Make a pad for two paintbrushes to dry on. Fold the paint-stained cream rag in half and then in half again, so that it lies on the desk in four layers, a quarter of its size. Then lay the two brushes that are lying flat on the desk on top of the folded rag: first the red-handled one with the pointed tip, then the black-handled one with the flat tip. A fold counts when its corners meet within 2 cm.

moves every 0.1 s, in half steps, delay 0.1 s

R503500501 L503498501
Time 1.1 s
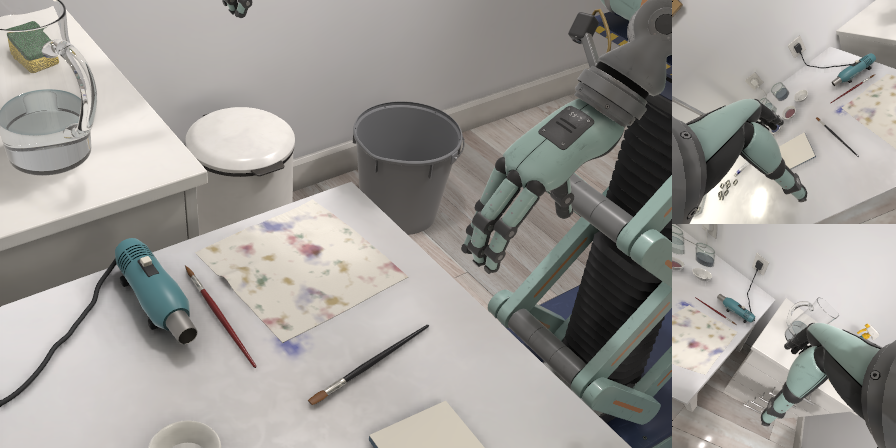C539 R489631527500600501416500445096t515488623i521606624m504606625r487607622e525632606 L554637417500600501584499554096t515512623i521394624m504394625r487393622e644623396

R502508492t500503501i500497501m500496500r500496500 L495506507t500497501i500503501m500504500r500504500
R502524478500498500500t500507501i500493501m500493500r500493500 L480520518t500493501i500507501m500507500r500507500
R502542465500496500500t500510501i500490501m500490500r500490500 L468538529t500490501i500510501m500510500r500510500
R500552454500494500500t500511500i500489500m500489500r500490500 L458546536t500489500i500511500m500511500r500511500
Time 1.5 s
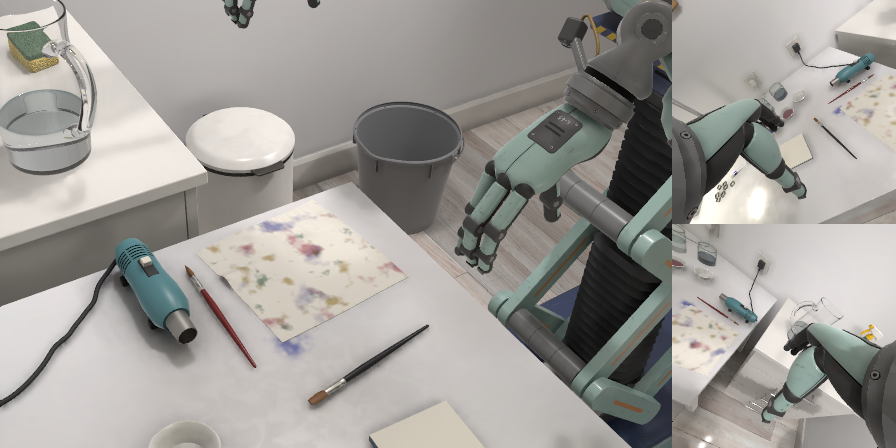C539 R489636522500600501417500444090t515495624i521598626m504600625r488600622e525634604 L550641420500600501584499555089t515505624i521402626m504400625r488400622e640625398

R502560444500494500500t500511500i500490500m500489500r500489500 L452554542500498500500t500489500i500510500m500511500r500511500
R502566440498494501500t500511500i500490500m500489500r500489500 L447558545t500489500i500510500m500511500r500511500
R503570437498494501500t500511500i500490500m500489500r500489500 L443562547t500489500i500510500m500511500r500511500
R503570437500492500500t500511500i500489500m500489500r500489500 L443562547t500489500i500511500m500511500r500511500
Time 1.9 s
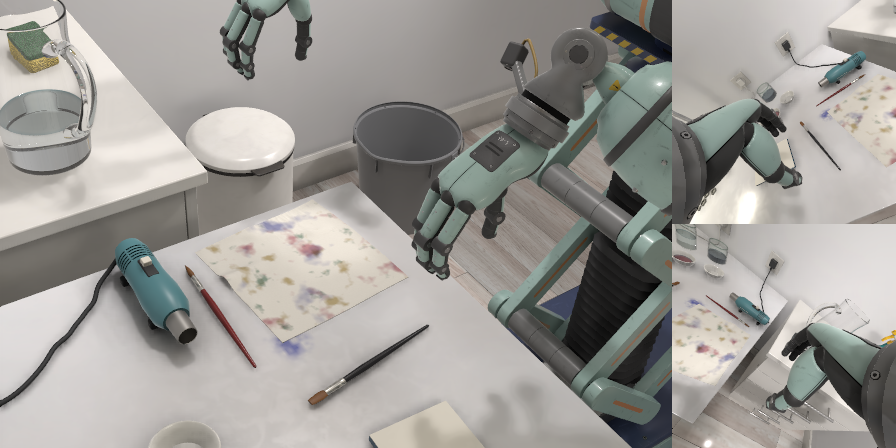C539 R489649511500600501419501441066t515506624i521587626m504588625r488588622e524640598 L540652428501600501583499555066t515494624i521413626m504412625r488412622e632630401

R501570438500492500500t500511500i500489500m500489500r500489500 L443562547498498501500t500489500i500511500m500511500r500511500
R503570437497494499500t500501500i500497500m500497500r500494500 L443562547t500499500i500503500m500503500r500505500e441528543
R503568437497494499500t501510499i500494499m500497499r500495500 L446560547t500490499i500506499m500503499r500505500e446524543
R503568437498494501500t500499500i500498500m500498500r500499500 L447560545t500501500i500502500m500502500r500501500
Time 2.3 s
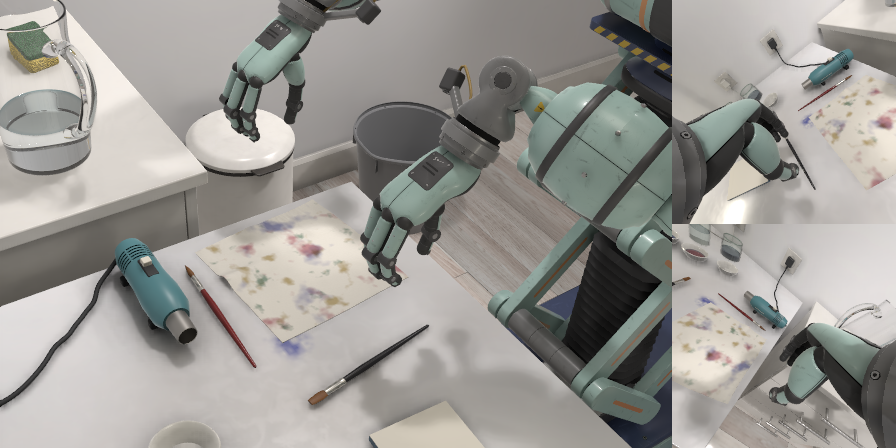C539 R488664497501600501423501437047t515515624i521577626m504578625r488577622e525648589 L528666438501600500583499556047t515485624i521423626m504422625r488423622e620636409

R501562443498494501500t500503500i500496500m500495500r500497500 L449556541t500497500i500504500m500505500r500504500
R503554451500494500500i500500501m500499500 L456548537501498502500i500499500m500501500
R501544461500496500500t501517497i500491498m500497499 L465538532t501483497i500509498m500503499r500502500
R503534469498496501500t500501500i500499500m500499500r500499500 L473530526t500499500i500501500m500501500
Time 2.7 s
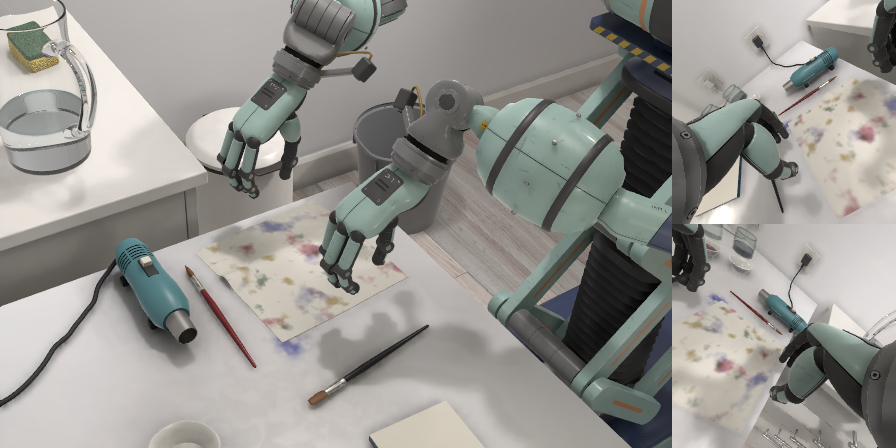C539 R488678485501600501425501433041t515519624i521574626m504574625r488574622e527654580 L517678446501600501582499557041t515481624i521426625m504426625r488427622e611641418

R503520480t500502500i500497500 L483518516t500498500i500501500
Rt499494501i500503501m500499501 Lt499506501i500497501m500501501
hold
R501498502
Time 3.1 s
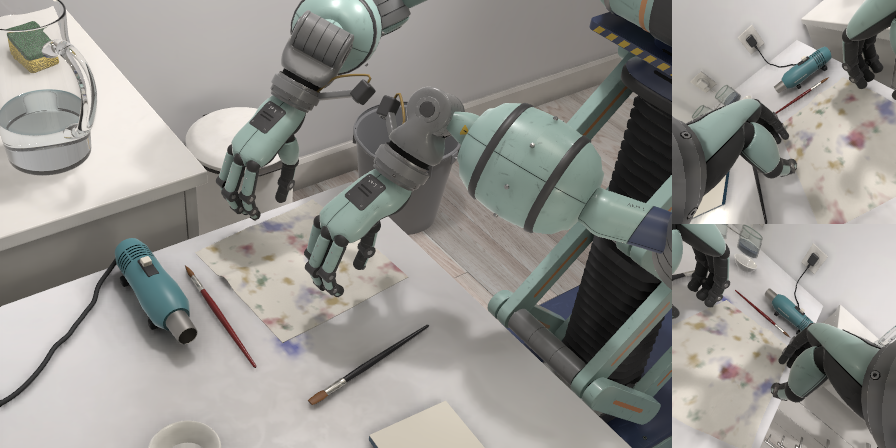C539 R488682481501600500426501432035t515522624i521571625m504573625r488573622e528656576 L514682449500600501582499557035t515478624i521428625m504427625r488427622e608643422

Ri500501500
hold
hold
R504496503
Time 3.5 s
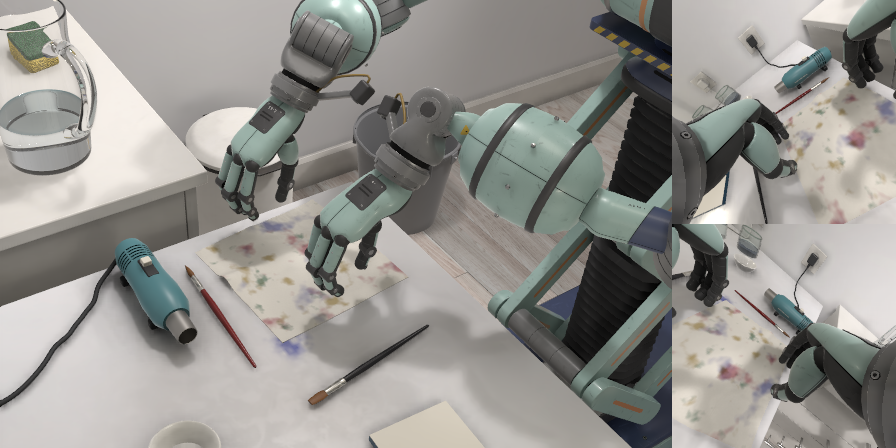C539 R488682481500600500426500432036t515521624i521572625m504572626r488573622e528656576 L514682449500600501582499557036t515479624i521428625m504428625r488427622e608643422

R506494503 L504496503
hold
hold
hold
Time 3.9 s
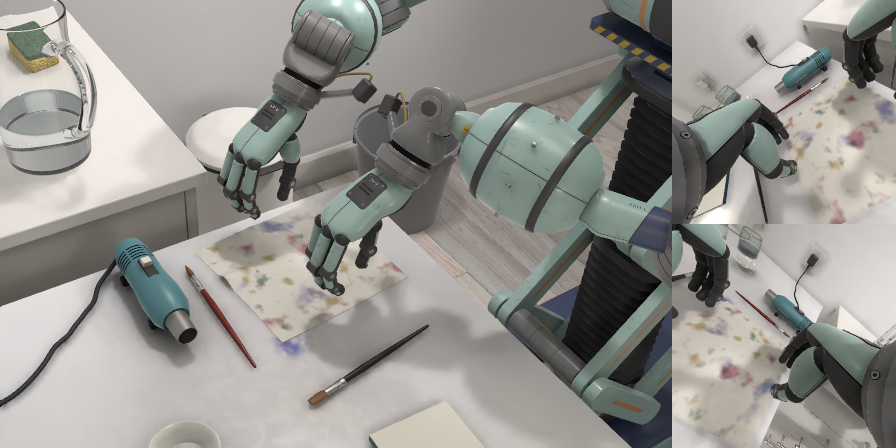C539 R488681481500600500426500432036t515521624i521572625m504572626r488573622e528656576 L514681449500600501582499557036t515479624i521428625m504428625r488427622e608643422

R500518500 L504520503
R498538501 L505540502
R498542501 L505546502499500498500
R498530501 L503534501e495510512
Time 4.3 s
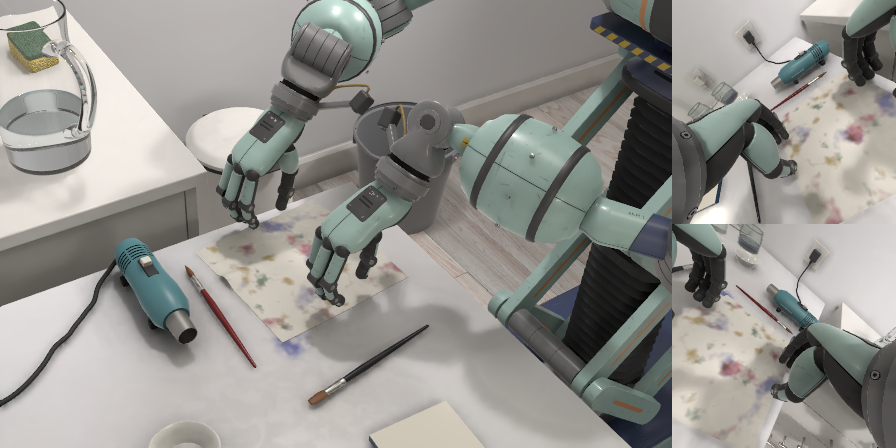C539 R487688481501600500426501432036t515521624i521572625m504572626r488573622e529658577 L514688449501600500582499557036t515479624i521428625m504428625r488427622e609646423

R500516500 L502518504
R503504501
hold
hold
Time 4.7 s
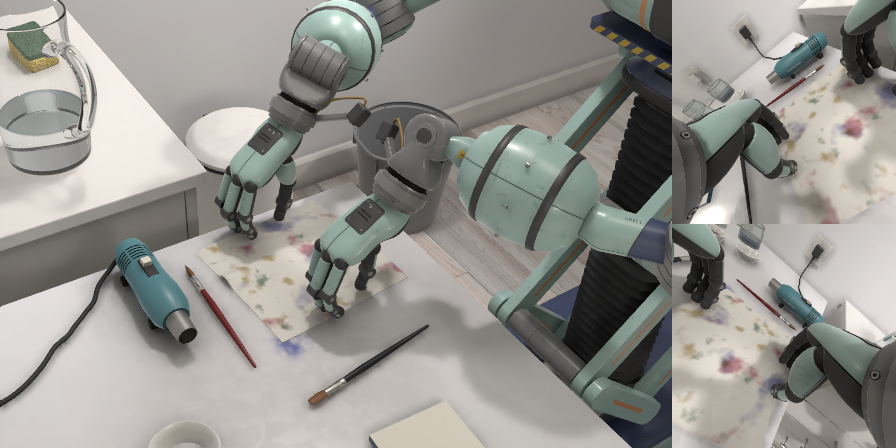C539 R487690481500600500426500432036t515521624i521572625m504572626r488573622e530659577 L514691449501600500582499557036t515479624i521428625m504428625r488427622e609647423

L503498501
R503502501 L503502501
R503506501 L503506501
R503508501 L504506503
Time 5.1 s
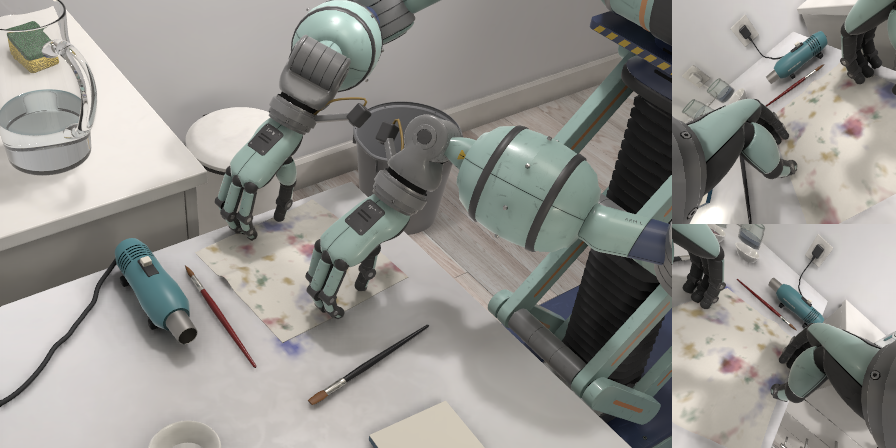C539 R487691481500600500426500432036t515521624i521572625m504572625r488573622e530659577 L514691449501600500582499557036t515479624i521428625m504428625r488427622e609647423

R504506503 L502506504
R504508503502500499500 L501508502
Rm500501500 L503510501
Lm500499500
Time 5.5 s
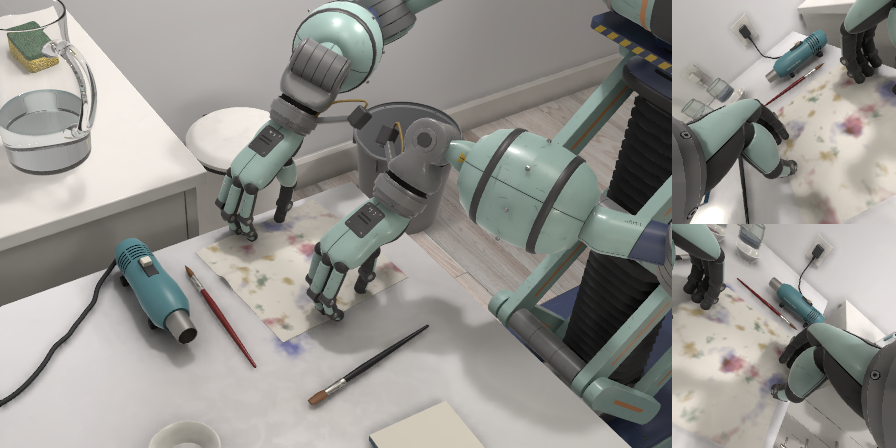C539 R487691481500600500426500432036t515521624i521572625m504572625r488573622e530659577 L514692449500600500582500557036t515479624i521428625m504428625r488427622e609647424

hold
Lm500498500
Rt500500501
Rt500501501i500498500m500499501r500498500 Lt500499501i500501501m500501501r500502500
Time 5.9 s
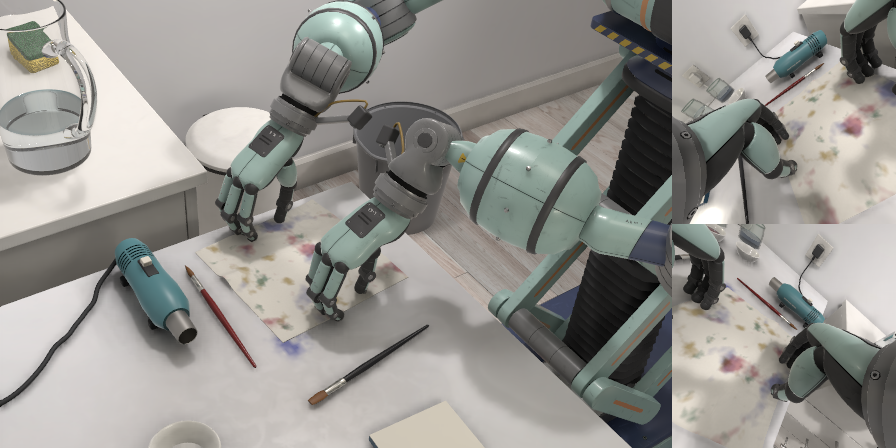C539 R487691481500600500426500432036t515521624i521572625m504572625r488573622e530659577 L514692449500600500582500557036t515479624i521428625m504427625r488427622e609648424

R501510502t500504500i500495500m500496500r500495500 Lt500496500i500504500m500504500r500505500
Rt500505500r500495500
Rt500506500i500495500m500495500r500495500 Lt500494500i500506500m500505500r500505500
Rt500505500i500495500m500496500r500495500 Lm500504500r500505500
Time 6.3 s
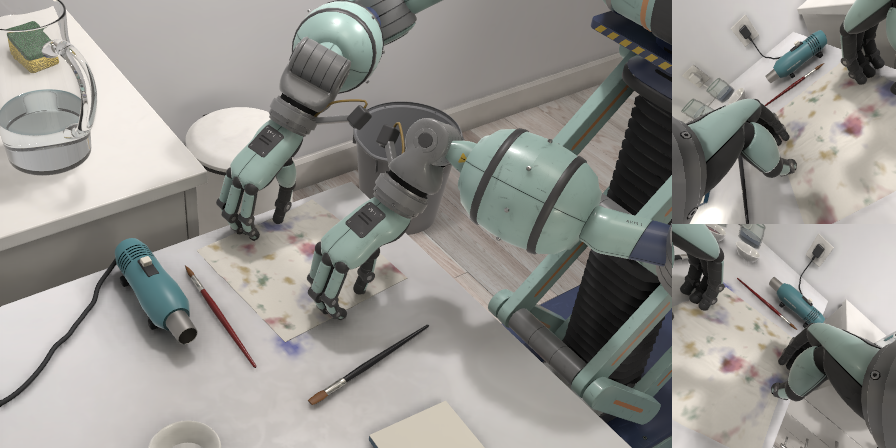C539 R487691481500600500426500432029t515525625i521568625m504568625r488568622e530659576 L514692449500600500582500557030t515476624i521431625m504431625r488432622e609648424

Rt500505500i500495500m500496500r500495500 L503510501i500505500m500504500r500505500
Rt500506500i500495500m500495500r500495500 Lt500495500i500506500m500505500r500505500
Ri500495500r500495500 Lt500494500i500506500r500505500
Rt501506499i500495500m500496500r500495500 Li500505500m500504500r500505500
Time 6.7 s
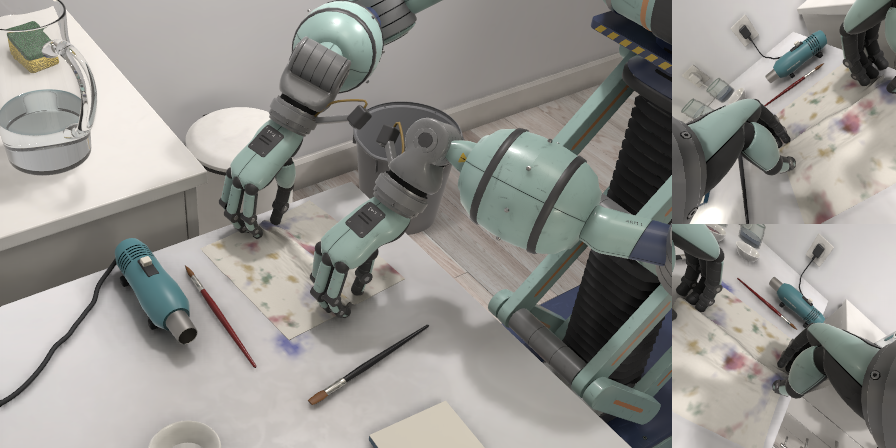C539 R487691481500600500426501432020t514529625i521563625m504563625r488563622e530659576 L514692449500600500582500557021t514473625i521437626m504436625r488437622e609648424

Rt501506499i500495500m500496500r500495500 Lt501494500i500506500m500504500r500505500
Rt501506500i500495500m500496500r500495500 Lt501493499i500506500m500504500r500505500
Ri500495500m500496500r500495500 Lt501493499i500506500m500504500r500505500
Rt500504500i500495500m500496500r500495500 Lt500493499i500506499m500504500r500505500
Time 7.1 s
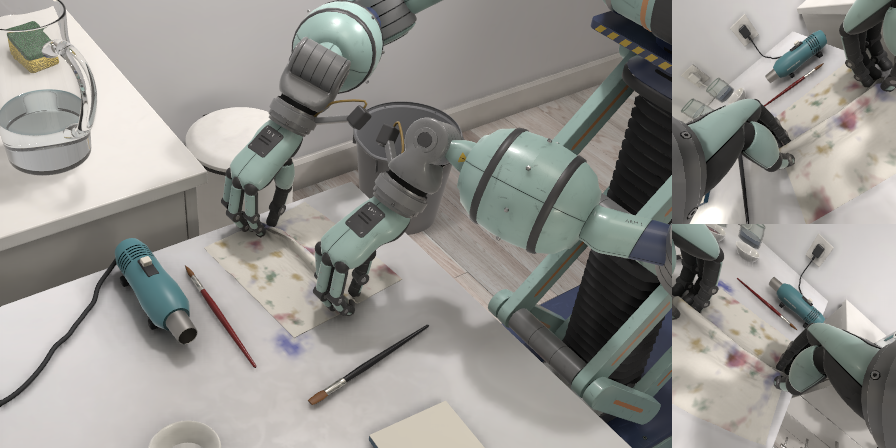C539 R487691481500600500426500432008t515535624i521557625m504559625r488557622e530659576 L514692449500600500582500557010t515467625i521444626m504441625r488443622e609647424

Rt500505500i500494500m500496500r500494500 L504510503t500495500i500506500m500504500r500505500
Rt500506499i500494499m500496500r500494500 Lt500496500i500505500m500504500r500505500
Rt500507499i500499499m500495500r500494500 Lt500495500i500503500m500504500r500505500
Rt500503499i500499499m500495500 Lt500499499i500500499m500505500r500504500
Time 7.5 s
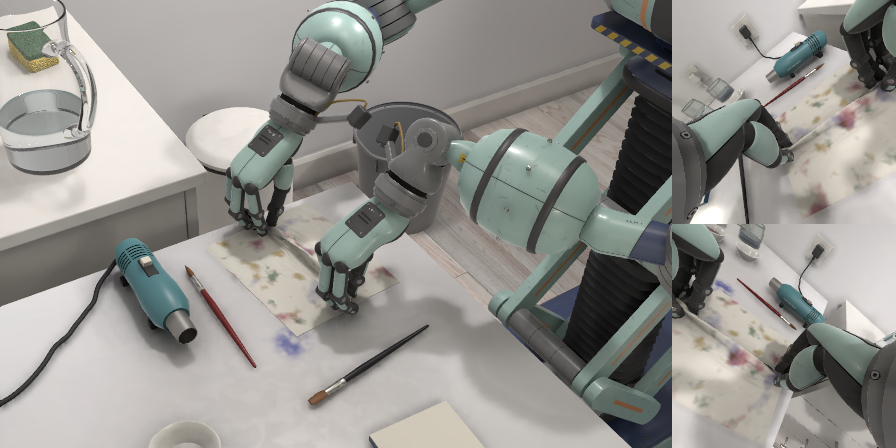C539 R487691481500600500426500432004t515535625i521554626m504554625r488550622e530659576 L514692449500600500582500557001t515463625i521448626m504446625r488449622e609648424

Rm500495500 Lm500505500
Rm500495500 Lm500505500
Rt501510497i500495498m500499499 Lt500498500i500502500m500501500
Rt503525490i499487494m500496496 Lt502483495i499511496m500502498
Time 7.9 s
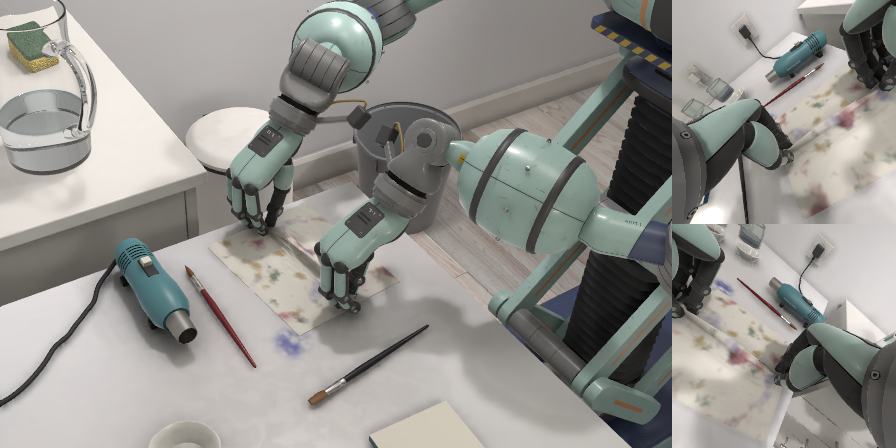C539 R487691481500600500426500432000t515537625i521553626m504549625r488547622e530659576 L514692449500600500582500557000t515464624i521450626m504451625r488453622e609648424

Rt505538480i498480490m501492494 Lt504469487i498519492m501506496
Rt505540478i498478489m501490494 L503512501t506460478i497526487m501510494
hold
Rt505538478 Lt506460478m500511494
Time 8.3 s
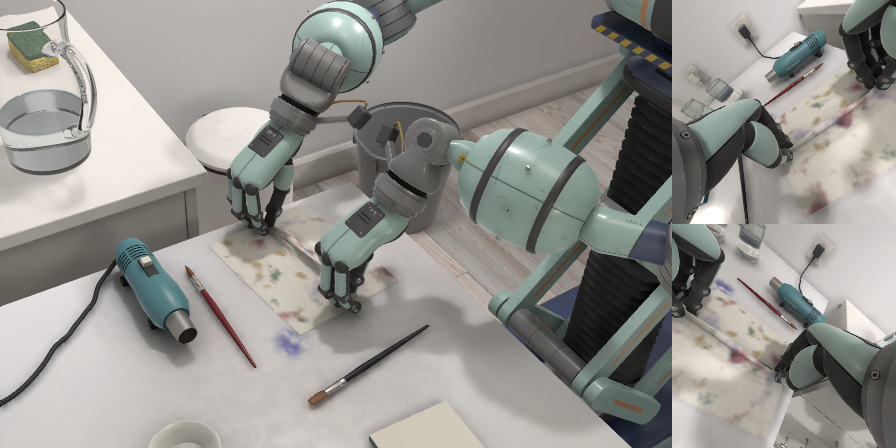C539 R487691481500600500426500432000t515541624i521553625m504549624r488547622e530659576 L514692450501600500582499557000t514462624i522451625m505450625r488453622e609648424

Ri498477488
Rt506538478i498475488m502490495
hold
hold
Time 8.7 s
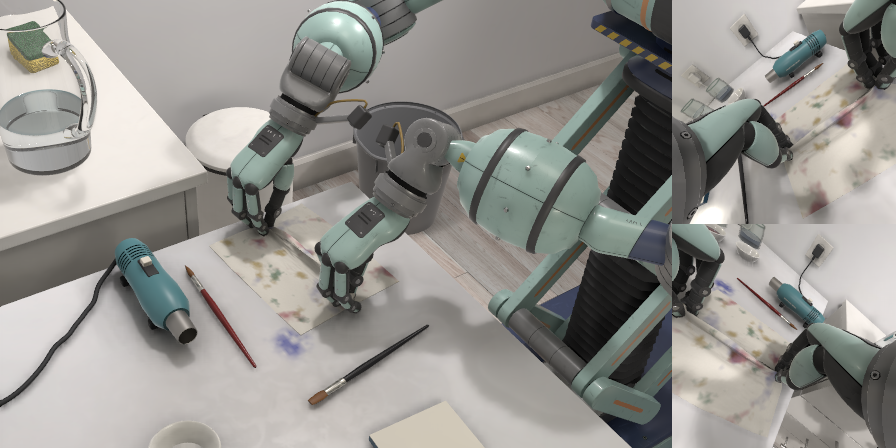C539 R487691481500600500426500432000t517541624i523553626m508549624r488547622e530659576 L514692449501600500582499557000t515462624i522451625m507450625r488453622e609648424

hold
R503496501 L502496499
R501482502m497490494 L502480499
R501466502t503538478 L502464499
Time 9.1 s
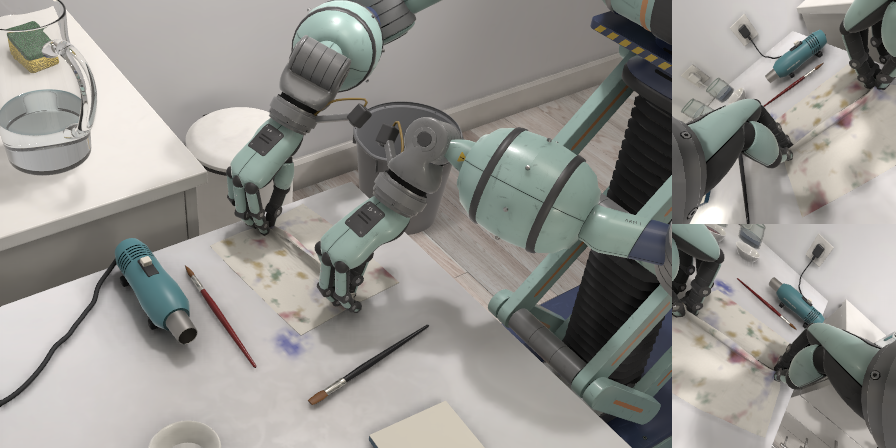C539 R487690481501600501426501432000t518542624i523553626m508549625r488547622e530659576 L514691449501600500582499557000t515461624i522451625m507450625r488453622e609647424

R502456504 L503454501
R502466504 L505468502
R501486502 L504488503
hold
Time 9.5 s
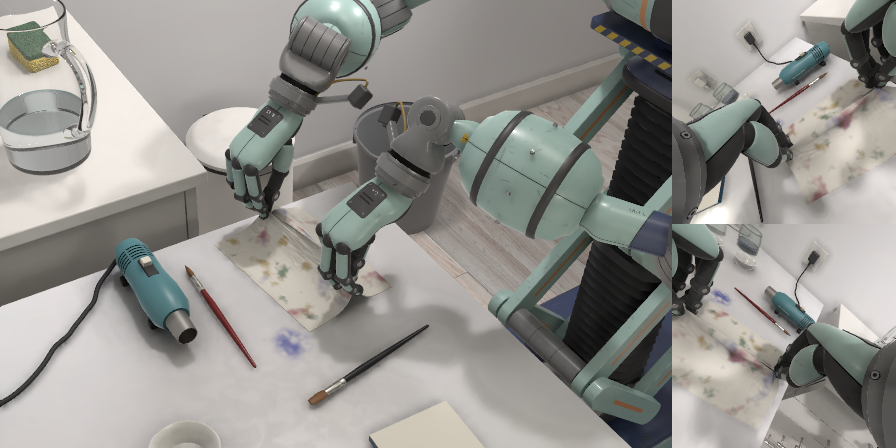C539 R487683481501600501426501432000t518549622i523554626m507546622r488547622e528656576 L514685449501600500582499557000t515461624i522451625m507450625r488453622e608645423

Rt503529481m498493497
hold
hold
hold
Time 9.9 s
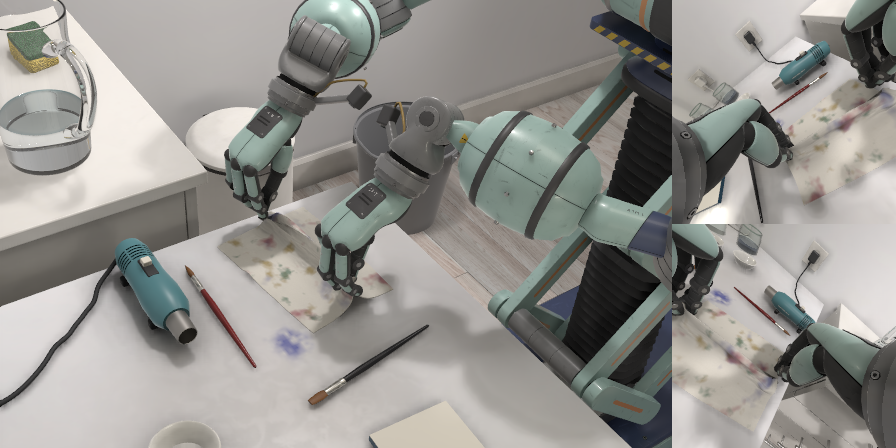C539 R487684481501600501426501432000t517550621i523554626m506544622r488547622e528656576 L514685449501600500582499557000t515461624i522451625m507450625r488453622e608644423

Rt504529481i496474487m499494496
Rt503524487i496478490m499497498r500504500
Rt503524486i496477489
Rt503525486m499496498
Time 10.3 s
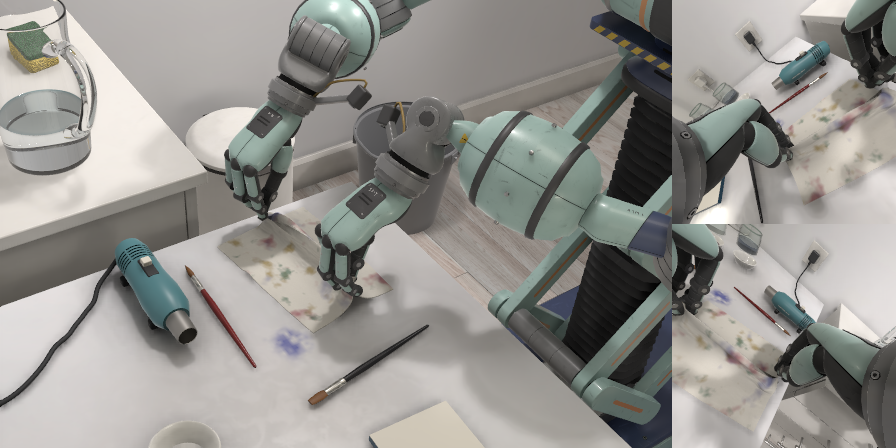C539 R487684481501600501426501432000t516550621i523554627m505544622r488548622e528656576 L514685449501600500582499557000t515461624i522451625m507450625r488453622e608644423

Rt502519490i496481491m500498499
Rt501513493i497484494m500499500
R503496501t500507496i497489496m499501501 L503496501
R502478499t499501498i496494498m499503502 L500478500
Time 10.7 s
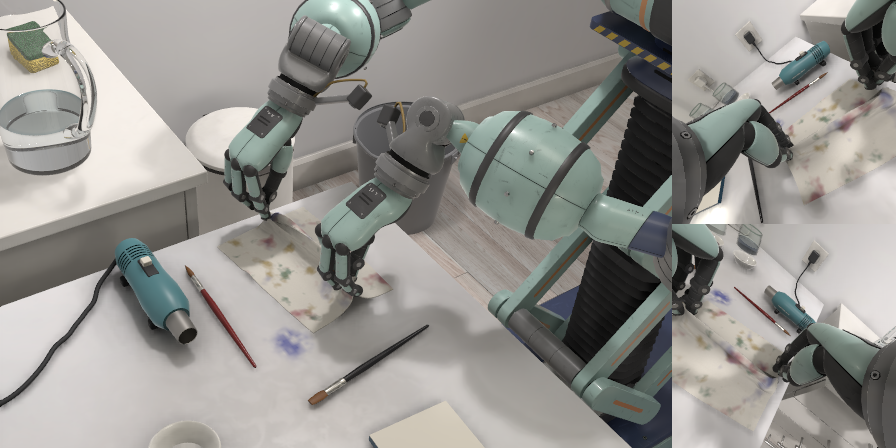C539 R487684481501600501426501432000t516550621i524553626m505545623r488551622e528656576 L514685449501600500582499557000t515461624i522451625m507450625r488453622e608644423

R499454498t498494500i498497499m499505502 L499454498501500502500
R495432496 L496432497
R493422492 L494422494
R497436495499502503500m499505503 L495434498498500501500e481464503
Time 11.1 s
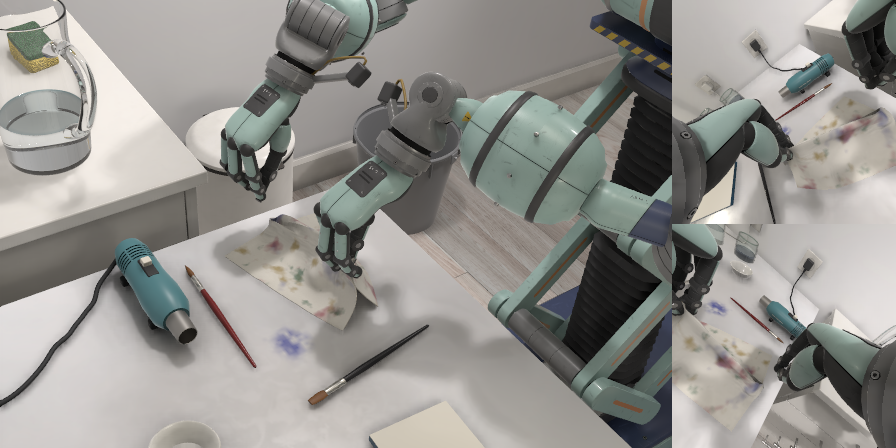C539 R486671480501600501426501432000t515547621i523554627m504545622r488551622e526651572 L513672448500600501582500557000t515461624i522450625m507450625r488453622e606639422

R504462503497502504500i500497499 L502462504496500505500
R521502518492500511500m499505503 L521502518491500512500
R539534534485500519500 L540538533484500517500
R553558544481500524500 L552560542480500522500
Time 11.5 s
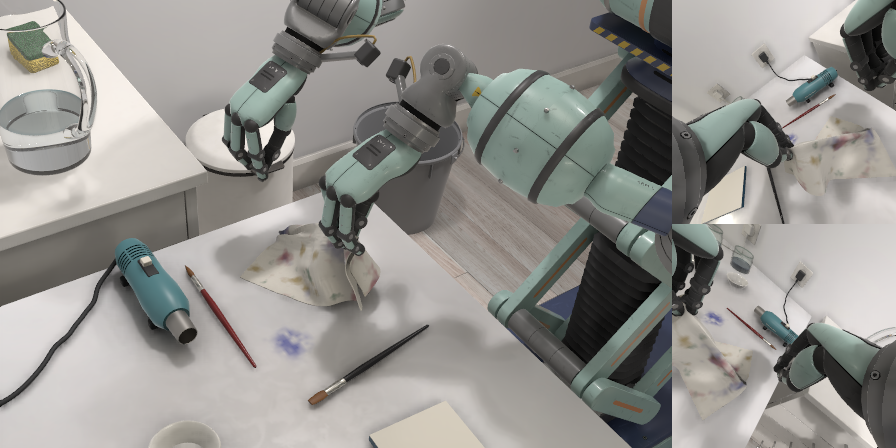C539 R488669482494600497426494433000t515546621i523553626m504546623r488551622e525651574 L515670450494600496582507557000t515461624i522451625m507450625r488453622e607637421

R556560545478500526500 L554562546478500526500
R556558545476500527500e548548585 L554558546478500528500e527550504
R555552543476500527500 L553552544478500528500e523546508
R548542538481498524500 L548542538479500525500e517540511
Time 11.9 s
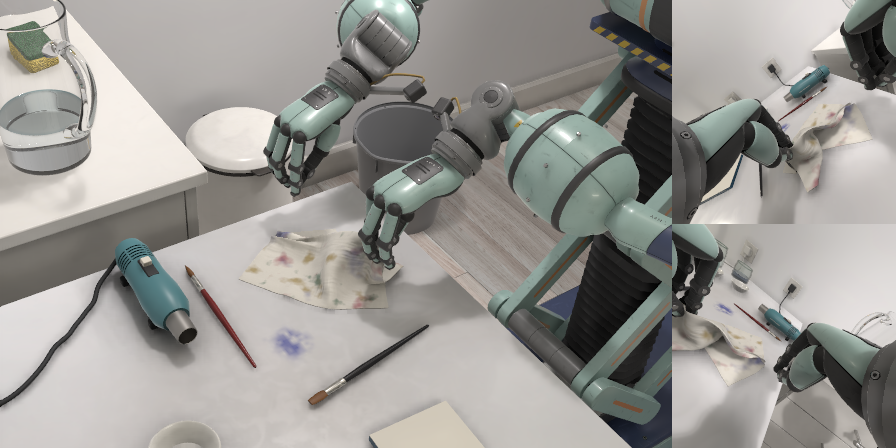C539 R498681490475595481430468436000t515545621i523553626m503548625r488551622e535663595 L525682458475595480578532554000t515461624i522451625m507450625r488453622e614649420

R539534531485498519500i499498500 L540536533484500520500e511536512
R524518519491500512500 L522518520491500512500
L509508509
hold
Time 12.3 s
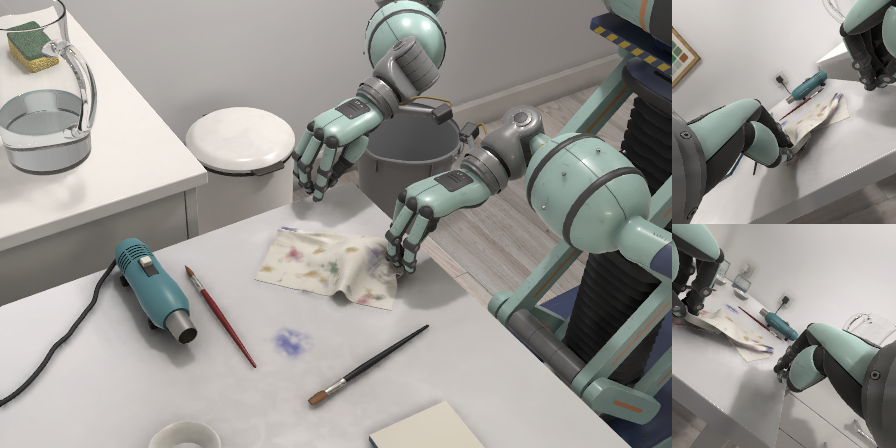C539 R505687495464589472435454440000t514544621i523552626m503549625r488551622e544669607 L532688463463588471573547550000t515461624i522451625m507450625r488453622e616656422

hold
R504490491508500489500 L504498498
R507482480516500480500 L505498497
R507478471521498475500 L507498496
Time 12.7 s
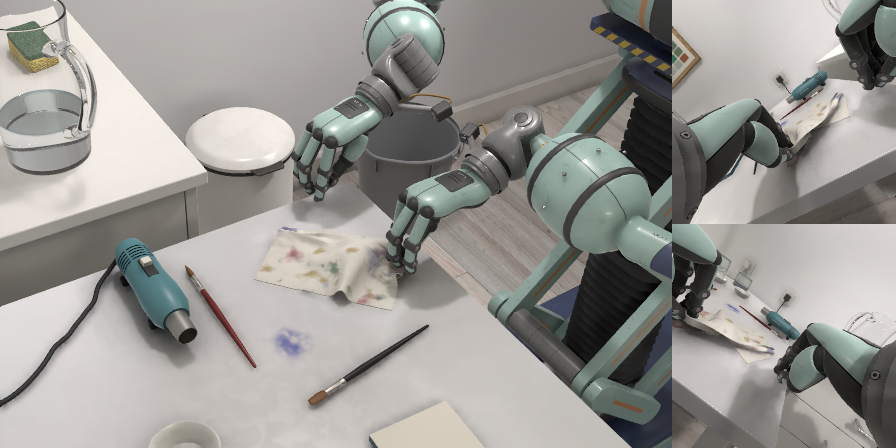C539 R505686494469592475432460438000t514544621i523551626m503549625r488551622e543668605 L532688463463588471573546550000t515461624i522451625m507450625r488453622e617656422

R509482470522498474500 L509498495
R511488467522500474500 L510498497
R512494464521500475500m500499500 L511498499
R511498462521498475500 L512498496
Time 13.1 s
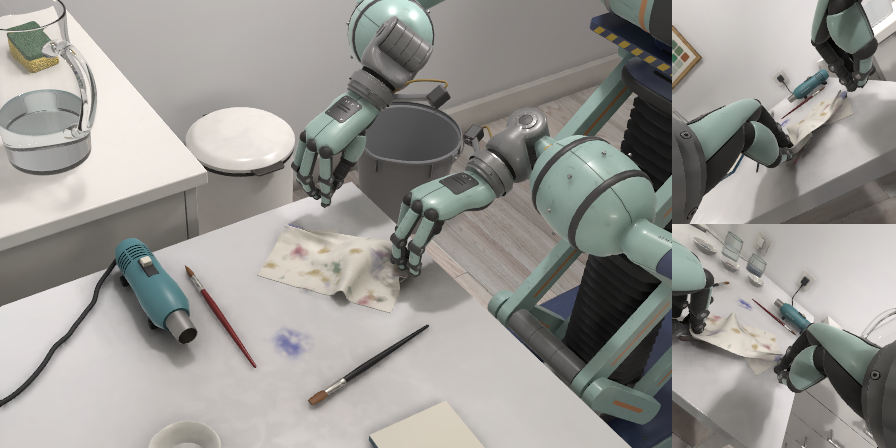C539 R508684487487599490427484433000t514544622i523551626m503550625r488551622e535665591 L534688462464589471573546550000t515461624i522451625m507450625r488453622e618656421

R511500465517498477500 L511498494
R507500480510500485500
R506500494504500495500
R503498501
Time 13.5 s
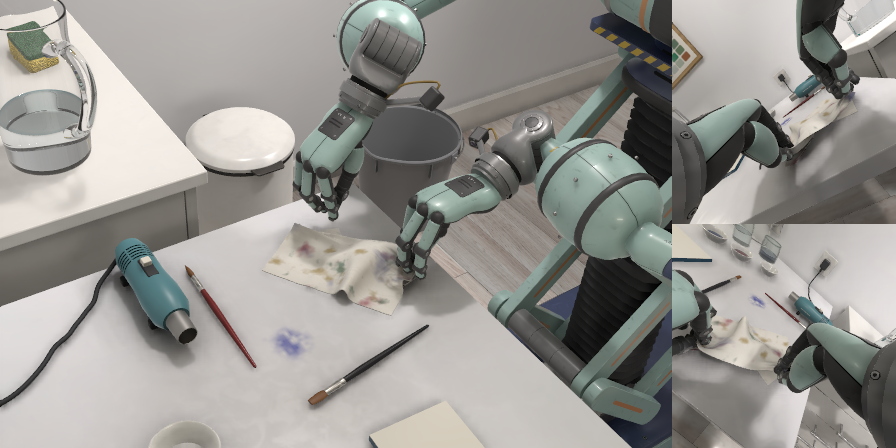C539 R510684482501600501427501432000t514543622i523551626m503549625r488551622e532663578 L535688461464589471573546550000t515461624i522451625m507450625r488453622e619656420

hold
hold
hold
R505514509507500501500
R505528513516500500500
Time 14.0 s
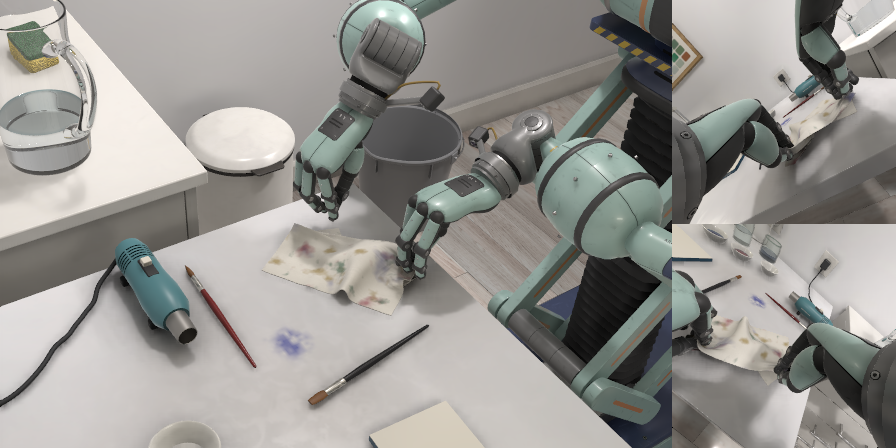C539 R510684482501600501427501432000t514543622i523551626m503549625r488551622e532663577 L535688461464589471573546550000t515461624i522451625m507450625r488453622e619656420

R503530505514500501500
R498524496
R498514496t500501500
hold
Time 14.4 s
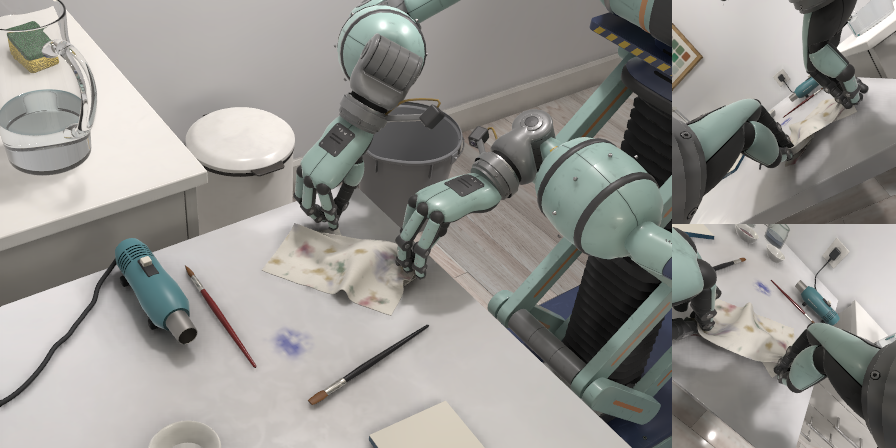C539 R510690483500600509427506432000t514543622i523551626m503549625r488551622e533664576 L535688461464589471573546550000t515461624i522451625m507450625r488453622e619656420

R503498501500500500500t501507498i499495498m501497499r500496500
Rt503521491i498487494m501493496
Rt505534482i497479489m502489494
R501500502t506534481i496480489
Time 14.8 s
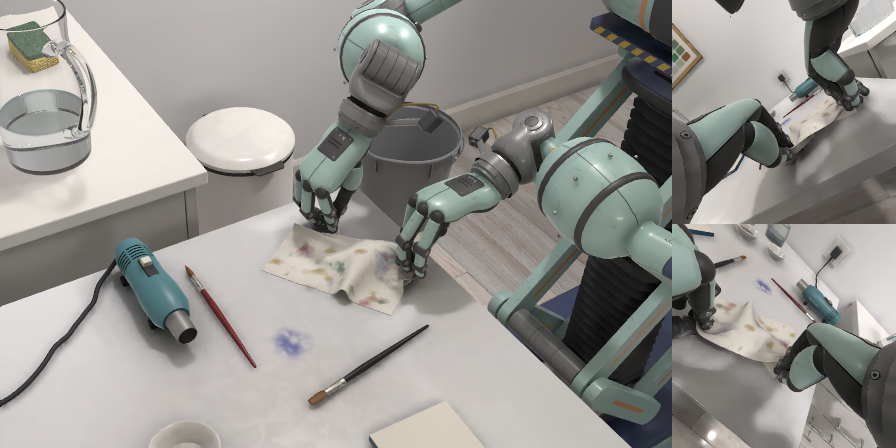C539 R509691482500600509427506432000t514545622i523549625m503548625r487548622e533664576 L535688461464589471573546550000t515461624i522451625m507450625r488453622e619656420

R502502504i496483490m502489494
R504504503i498482490
R503504501t507527483i498481489
Rt505528483m499487492
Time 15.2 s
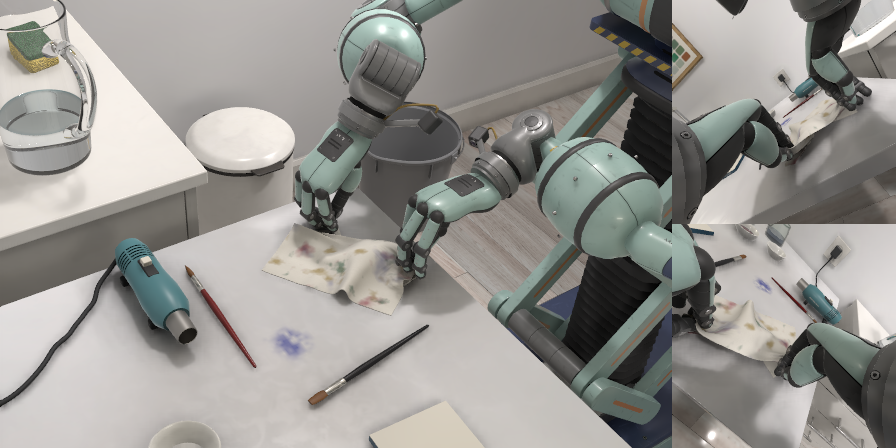C539 R509691483500600509427506432000t515551620i521547624m506550626r488547622e533664576 L535688461464589471573546550000t515461624i522451625m507450625r488453622e619656420

R503504501t506530482i497482490m498487493
hold
hold
hold
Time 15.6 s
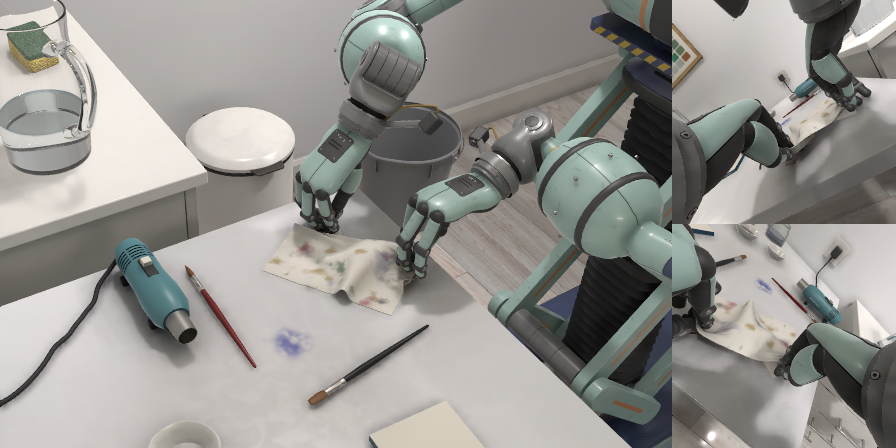C539 R509691482500600509427506432000t514552621i522546624m504550625r488547622e533664576 L535688461464589471573546550000t515461624i522451625m507450625r488453622e619656420

hold
hold
hold
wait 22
R502504504
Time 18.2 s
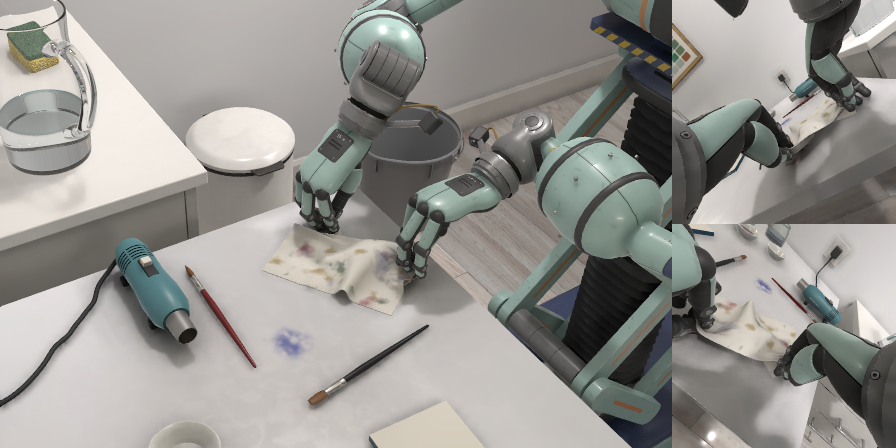C539 R509691482500600509427506432000t514553621i522547624m504550625r488547622e533664576 L535688461464589471573546550000t515461624i522450625m507450625r488453622e619656420

R504504516502488499500
R507504530502474499500
R506504540502470499500
R503504544502472499500
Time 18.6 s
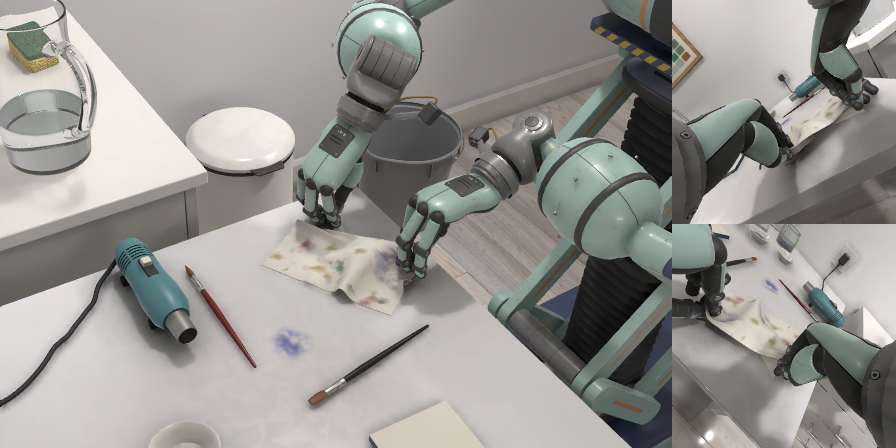C539 R510691487499600510438507422000t514553621i522547624m504550626r488547622e532663583 L535688461464589471573546550000t515461624i522450625m507450625r488453622e619656420

R499506544500474500500
R498506542500476500500
R498506542502478499500
R497506540502480499500
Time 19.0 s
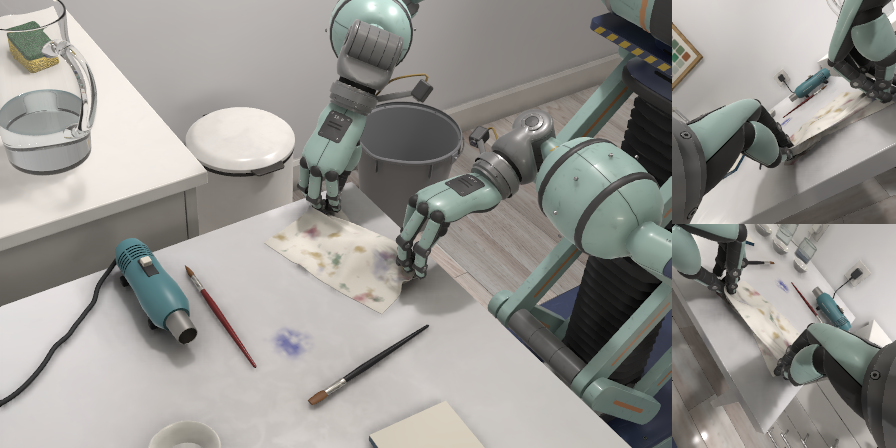C539 R510691495497600509452507412000t514553621i522547624m504550626r488547622e533660593 L535688461464589471573546550000t515461624i522450625m507450625r488453622e619656420

R499506528502488499500
R500506513
hold
hold
hold
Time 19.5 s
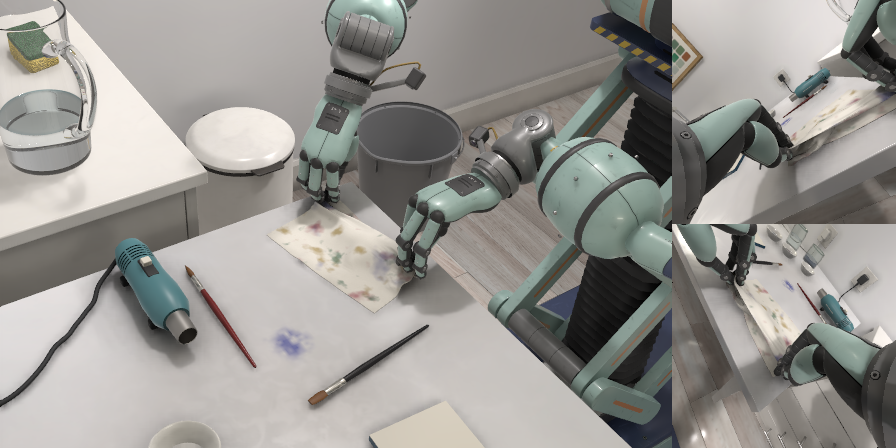C539 R509691498497600509457507410000t514553621i522547624m504550626r488547622e533659597 L535688461464589471573546550000t515461624i522450625m507450625r488453622e619656420

R502504504t505523485i497484491m501489494r500502500 Lt505465481i496522489m498510495r500499500
Rt503505496i499497498m500501499r500508500 Lt503482492i498507496m498500498r499491501
R502502504t501480503i500515501m499514499r499518501 L501496502t501506499i499487500m499485500r499481500
Rt500473504i500519501m499516500r500521501 Lt501517501i500480500m499485500r499479500
R501500502t501471505i499524501m500513501r500514500 L503496501t501521501i499479499m499483500r501485500
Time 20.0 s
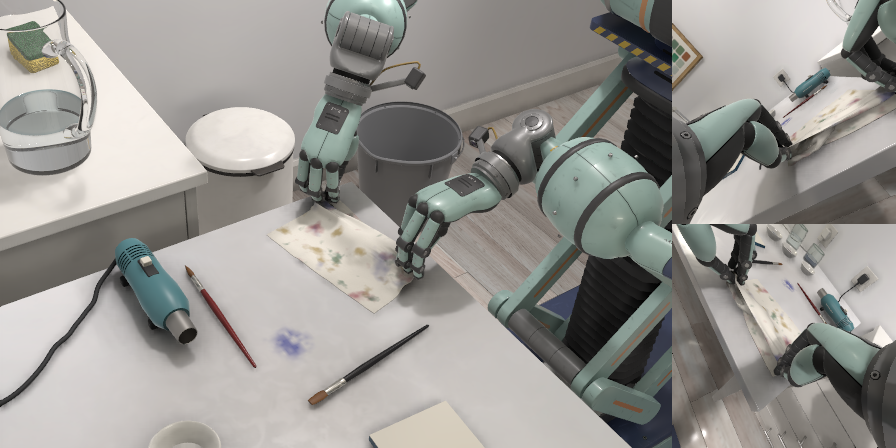C539 R509691499497599510457508410000t514552619i522548624m504553624r487554622e533659597 L535688461464589471573546550000t514460623i521447626m505446624r487445622e619656420

R501498502i499524501m500512501r501509499 L503496501t500515501m499489500r501492499
R501500502i498519500m499508500r500504499 Lt500505500i500495500m500494501
R501496502t500497500i498514500m500505500 L501494502502500499500i500500501
R502482504i498509501 L506482506507498492500t500499500r500499500
